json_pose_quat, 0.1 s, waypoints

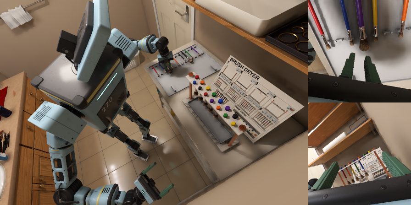R 506 -249 222, 51 73 45, 86 -41 -31, 99. L 220 481 83, 11 -6 -99, 87 48 6, 22. Base. Camera 632 -272 906, -38 42 -82, 89 41 -20
{"right": {"position": [0.506, -0.249, 0.222], "rotation": [0.521, -0.499, -0.158, -0.674], "gripper": 0.099}, "left": {"position": [0.220, 0.481, 0.083], "rotation": [0.063, 0.509, 0.858, 0.000], "gripper": 0.022}, "base": [0.000, 0.000, 0.000]}

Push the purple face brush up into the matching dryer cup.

{"right": {"rotation": [0.520, -0.494, -0.161, -0.678]}, "left": {"position": [0.147, 0.558, 0.090], "rotation": [0.006, 0.359, 0.933, -0.001]}}
